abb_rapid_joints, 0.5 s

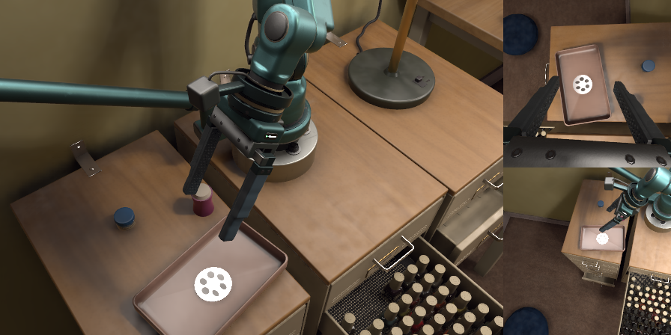R joints 19 -16 144 -42 41 -82, 157 -194 153, 13 -51 -85, -99 -8 -11, 80. Camera 487 -325 646, -56 32 -77, 49 87 1
MoveAbsJ [19.0,-15.7,144.0,-42.3,41.0,-81.6], vmax, fine, tool0;
g_MoveTo 80.0;

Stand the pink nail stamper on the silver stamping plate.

MoveAbsJ [6.4,-3.6,142.7,-44.5,56.4,-44.4], vmax, fine, tool0;
